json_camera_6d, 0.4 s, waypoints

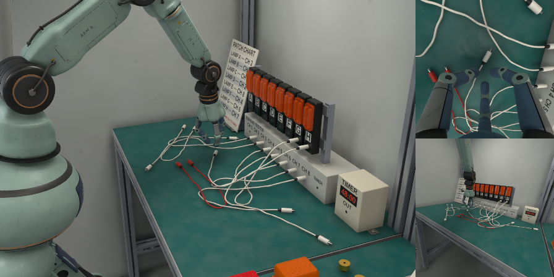R 20 5 1526, 10 85 52, 97 2 -24, 23, tips 0 -20 147, 17 10 147, -17 10 147. Base. Camera 681, -2 -92 -40
{"arm": {"position": [0.020, 0.005, 1.526], "rotation": [0.214, -0.527, 0.823, 0.971, 0.025, -0.237], "gripper": 0.023, "thumb": [0.000, -0.020, 0.147], "index": [0.017, 0.010, 0.147], "middle": [-0.017, 0.010, 0.147]}, "base": [0.000, 0.000, 0.000]}

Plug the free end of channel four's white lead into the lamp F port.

{"arm": {"position": [0.021, 0.008, 1.534], "rotation": [0.849, -0.338, 0.407, 0.523, 0.424, -0.739], "gripper": 0.024, "thumb": [0.000, -0.020, 0.147], "index": [0.017, 0.010, 0.147], "middle": [-0.017, 0.010, 0.147]}, "base": [0.000, 0.000, 0.000]}
